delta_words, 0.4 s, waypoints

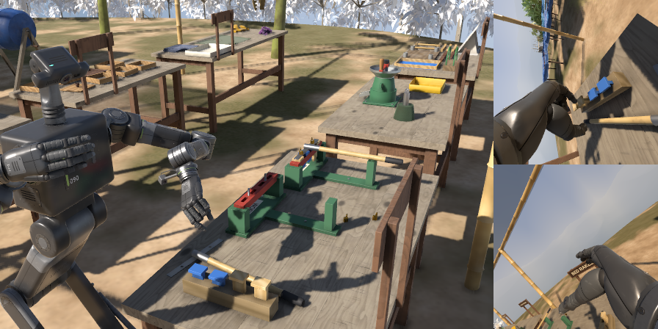R -374 361 933, 68 1 73, 70 -28 -65, 96, tips 15 -12 123, 21 106 124, 4 106 125, -13 107 122, -28 104 102. L -140 746 1245, 58 81 -14, 24 -1 97, 31, tips 15 -15 124, 15 -78 125, 6 -44 74, -10 -40 66, -22 -39 60. Base. Camera 945, -1 41 91, 100 2 0

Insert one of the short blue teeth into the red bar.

R near 1 L left 28 down 31 near 67 tipnear 1 cw 13 tipright 1 open 1t500500500i500500500m500500500r500500500l500500500
